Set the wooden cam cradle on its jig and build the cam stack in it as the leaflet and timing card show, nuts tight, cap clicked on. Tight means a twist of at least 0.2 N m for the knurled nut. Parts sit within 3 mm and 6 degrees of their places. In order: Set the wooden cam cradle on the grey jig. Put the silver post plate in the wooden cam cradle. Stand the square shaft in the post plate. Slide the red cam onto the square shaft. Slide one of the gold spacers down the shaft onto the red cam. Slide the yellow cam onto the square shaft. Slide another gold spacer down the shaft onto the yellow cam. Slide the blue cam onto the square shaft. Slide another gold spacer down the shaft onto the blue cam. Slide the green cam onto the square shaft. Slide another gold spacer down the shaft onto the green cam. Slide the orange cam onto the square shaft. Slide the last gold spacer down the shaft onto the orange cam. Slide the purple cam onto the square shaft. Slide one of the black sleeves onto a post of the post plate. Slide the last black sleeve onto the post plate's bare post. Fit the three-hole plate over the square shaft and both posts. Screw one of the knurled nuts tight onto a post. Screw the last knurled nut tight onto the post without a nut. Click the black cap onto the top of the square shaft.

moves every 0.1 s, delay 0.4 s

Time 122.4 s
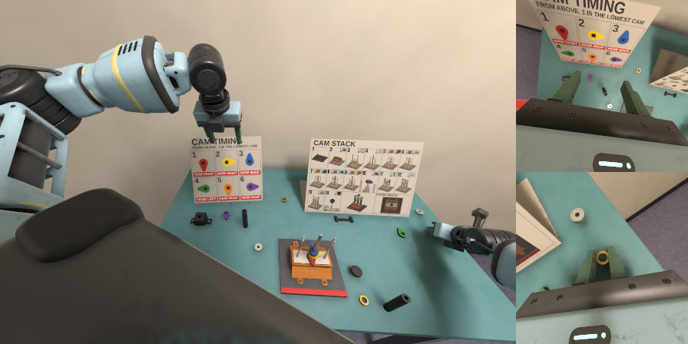C541 R665645338529574561590500457022e620571242 L474570367501594534600501496070e400526325

R463472494499496500500
R455470492500495500500e514473481
R450470492500495500500
R447471491500495501500 L500500500
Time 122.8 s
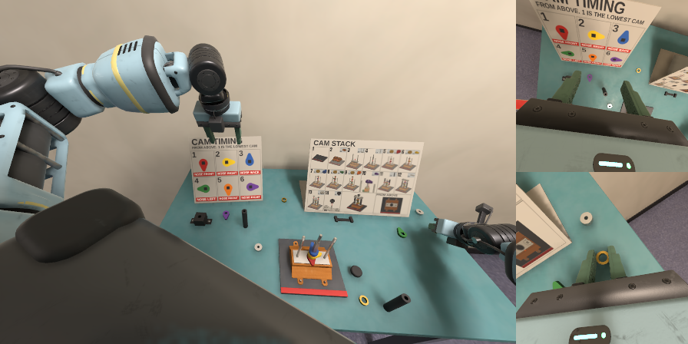C541 R660637338527574561591500459022e626561236 L474569367501594534600501496070e400526325

R446471492500495501500
R446475491500495500500e502487494
R444477492500494500500
R443478492499494500500
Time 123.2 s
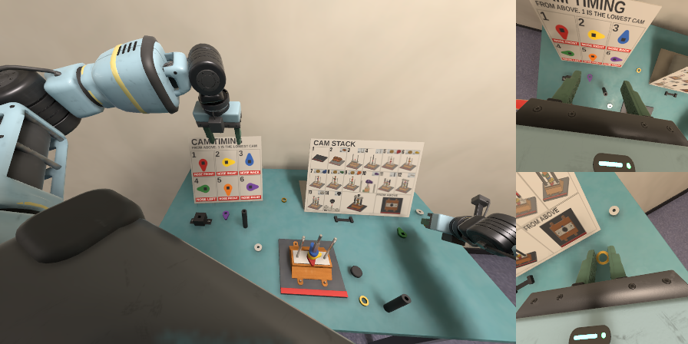C541 R640624334523574563594500466022e631551227 L474569366501594534600501496070e400526325

R443480491499495500500
R443481491500495500500e496491511
R443482491500495501500e494490515
R443485490500495501500e492492518
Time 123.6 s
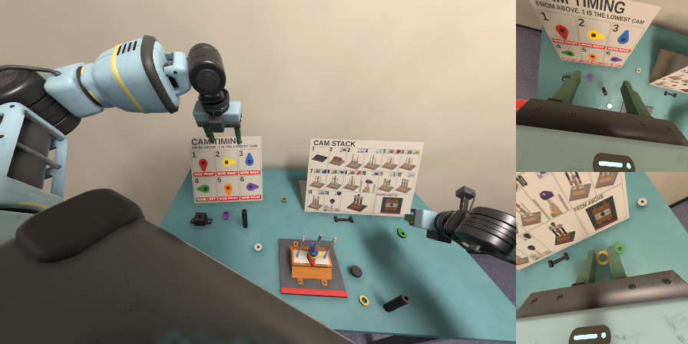C541 R616613330518574565596500473022e632547226 L474569367501594534600501496070e400526325

R442486490500495500500e489493522
R441488490500494500500e486495526
R441489490500494500500e482495530
R442492490499495500500e479497533
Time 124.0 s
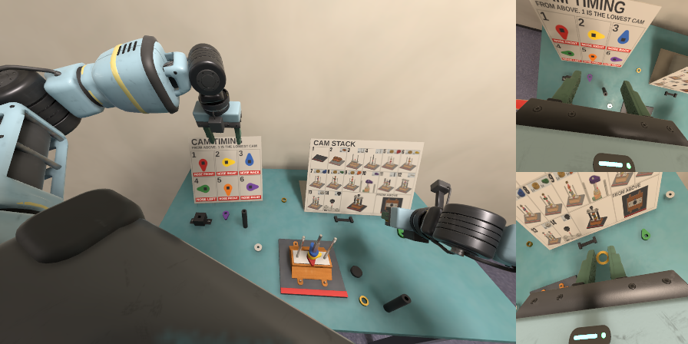C541 R590605325513574566598500480022e629543232 L474569366501594534600501496070e400526325

R443493491500495500500e476498534
R450497492500496500500e476499530
R460499493500497500500e478500525
R472500495500497500500
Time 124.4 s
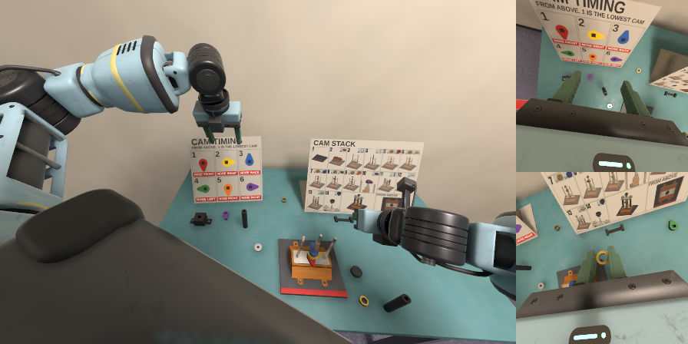C541 R564600321508574567599500488022e621541245 L474569366501594534600501496070e400526325

R483502497
R493500499500499501500
R498500500
hold
